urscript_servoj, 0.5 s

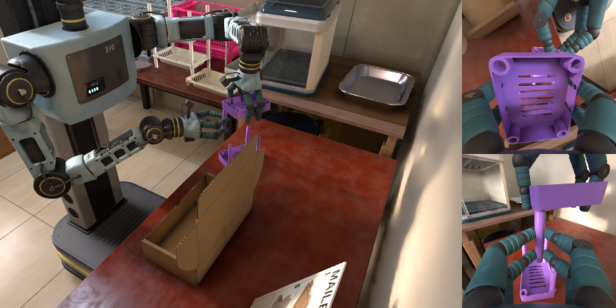R joints 2 4 -52 114 -2 -28 96, 417 172 786, 64 77 -9, 77 -64 0, 6, tips 19 -10 130, 19 13 131, -19 12 130, -19 -10 130. L joints 92 45 -81 97 96 -104 23, 475 201 839, -8 3 -100, -87 48 8, 81, tips 18 47 131, 19 -50 130, -19 -50 131, -19 47 131. Torso joints 502. Base. Camera 868 -600 1352, -38 70 -61, 87 49 2
servoj([0.0427, 0.0612, -0.9039, 1.9850, -0.0381, -0.4836, 1.6743]) # right
rq_move(240) # right
set_thumb([0.019, -0.010, 0.130]) # right
set_index([0.019, 0.013, 0.131]) # right
set_middle([-0.019, 0.012, 0.130]) # right
set_ring([-0.019, -0.010, 0.130]) # right
servoj([1.6125, 0.7914, -1.4149, 1.6853, 1.6677, -1.8211, 0.4051]) # left
rq_move(71) # left
set_thumb([0.018, 0.047, 0.131]) # left
set_index([0.019, -0.050, 0.130]) # left
set_middle([-0.019, -0.050, 0.131]) # left
set_ring([-0.019, 0.047, 0.131]) # left
set_torso([0.502])
set_base([0.000, 0.000, 0.0000])

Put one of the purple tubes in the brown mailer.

servoj([-0.1755, -0.1191, -0.8731, 1.9543, -0.4314, -0.4515, 1.7630]) # right
rq_move(255) # right
set_thumb([0.019, 0.019, 0.111]) # right
set_index([0.019, -0.031, 0.095]) # right
set_middle([-0.019, -0.029, 0.097]) # right
set_ring([-0.019, 0.029, 0.098]) # right
servoj([1.6131, 0.8327, -1.4017, 1.6874, 1.7076, -1.8312, 0.5946]) # left
rq_move(105) # left
set_thumb([0.018, 0.012, 0.126]) # left
set_index([0.019, 0.007, 0.116]) # left
set_middle([-0.019, 0.006, 0.118]) # left
set_ring([-0.019, -0.007, 0.116]) # left
set_base([0.000, 0.000, 0.0003])
